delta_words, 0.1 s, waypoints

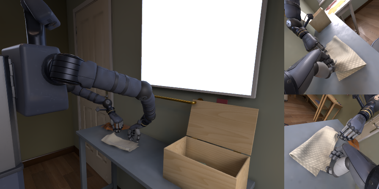R -49 480 1050, -4 100 2, -86 -4 51, 32, tips 15 23 124, 21 70 125, 4 71 125, -13 71 122, -28 73 109. L -185 453 1121, 3 100 -2, -76 3 65, 0, tips 16 -44 122, 21 -57 125, 4 -52 123, -13 -51 122, -28 -53 109. Camera 506, 0 15 99, 100 -1 0

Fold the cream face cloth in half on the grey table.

R right 1 down 7 tipaway 0 close 1t500500500i500500500m501499500r500500500l500500500 L right 0 open 1t501488495i498510497m500500500r500499500l500500500
